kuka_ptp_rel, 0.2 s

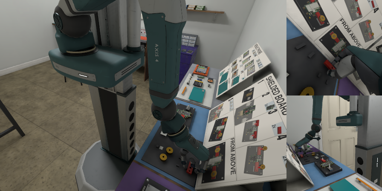R joints -80 57 115 -35 -11, 138 516 21, 13 9 -99, 1 100 9, 11, tips 15 28 125, 15 65 126, 6 43 74. Torso joints 768. Base. Camera 431 463 483, -73 -35 -58, -46 89 4

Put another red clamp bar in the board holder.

GRIP(2.6)
SET_thumb({thumb_x 0.1, thumb_y 2.4, thumb_z 0.0})
SET_index({index_x 0.1, index_y -3.0, index_z 0.0})
